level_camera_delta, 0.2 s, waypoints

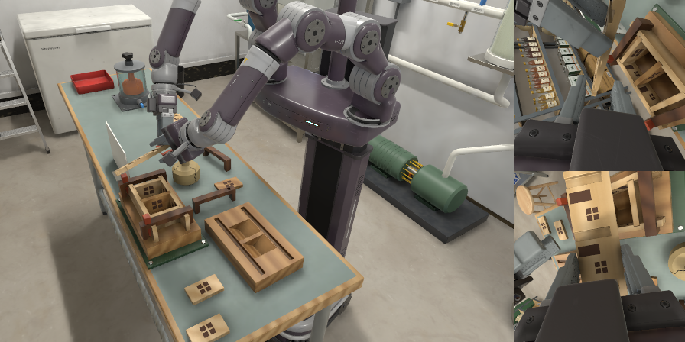R -234 552 905, 3 84 -55, -39 51 76, 59. L -225 528 821, -69 58 43, 48 82 -32, 36. Base. Camera 782, 2 58 81, 100 -3 0

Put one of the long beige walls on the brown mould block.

R500500500500500500490 L486512509501500500500 B500500500
